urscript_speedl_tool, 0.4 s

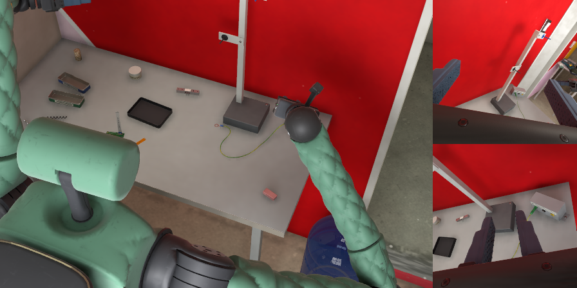R 207 1144 1155, -2 50 87, 95 28 -14, 28. L -377 954 1412, 95 7 29, 30 -20 -93, 110. Camera 1423, 0 75 66, 100 0 0

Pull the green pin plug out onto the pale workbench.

speedl(in_tool([-0.045, -0.026, 0.174, -0.63, -0.17, 0.28]), a=5) # right
rq_move(190) # right
speedl(in_tool([0.000, -0.001, -0.002, 0.00, 0.00, 0.00]), a=5) # left
rq_move(0) # left
